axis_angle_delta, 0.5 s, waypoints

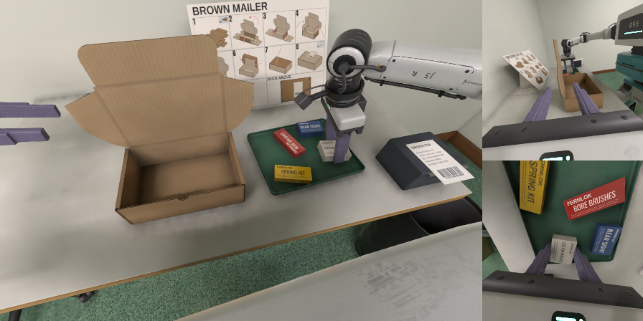R 422 -363 823, -6 -25 -97, 97 -23 0, 56. L 521 253 982, -5 -98 -17, -100 5 0, 56. Base. Head -16 52. Camera 142 -21 1235, 59 -17 -79, -27 -96 0

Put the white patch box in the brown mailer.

right position: 0.1 0.7 3.4; rotation: 0.00 0.01 1.00 1.0; gripper: 5.2
base: 0.0 0.0 0.0
